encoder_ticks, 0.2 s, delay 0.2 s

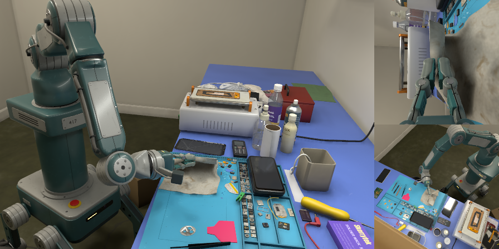R joints 23 62 85 84 80 110, 618 -35 64, 38 90 -20, 13 -27 -95, 3. Base. Camera 962 -593 474, -49 76 -43, 83 55 4
2304,2754,3017,3004,2960,3300,3,0,0,2048

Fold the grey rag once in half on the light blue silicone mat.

2317,2764,2973,2950,2880,3224,6,0,0,2048
